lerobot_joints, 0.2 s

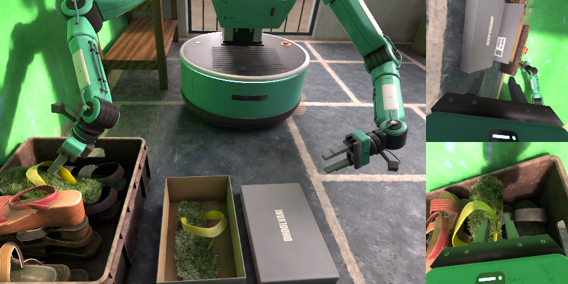R joints 61 54 -88 75 30 -75 -51, 656 -590 167, 24 -68 -69, -97 -13 -22, 32. L joints 28 39 -42 74 -60 56 -2, 622 198 152, 20 -91 -37, 6 -37 93, 52. Torso joints 36. Camera 1238 -175 709, -79 3 -61, 2 100 2
{"right_j1.pos": 61.1, "right_j2.pos": 53.9, "right_j3.pos": -88.3, "right_j4.pos": 74.9, "right_j5.pos": 30.0, "right_j6.pos": -75.4, "right_j7.pos": -51.2, "right_grip.pos": 29, "left_j1.pos": 28.3, "left_j2.pos": 38.9, "left_j3.pos": -41.9, "left_j4.pos": 73.7, "left_j5.pos": -60.1, "left_j6.pos": 56.0, "left_j7.pos": -1.6, "left_grip.pos": 47, "t1.pos": 35.7}

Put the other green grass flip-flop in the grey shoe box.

{"right_j1.pos": 61.1, "right_j2.pos": 53.8, "right_j3.pos": -88.3, "right_j4.pos": 74.8, "right_j5.pos": 30.0, "right_j6.pos": -75.4, "right_j7.pos": -51.3, "right_grip.pos": 0, "left_j1.pos": 28.3, "left_j2.pos": 38.9, "left_j3.pos": -41.9, "left_j4.pos": 73.7, "left_j5.pos": -60.1, "left_j6.pos": 56.0, "left_j7.pos": -1.6, "left_grip.pos": 47, "t1.pos": 35.7}
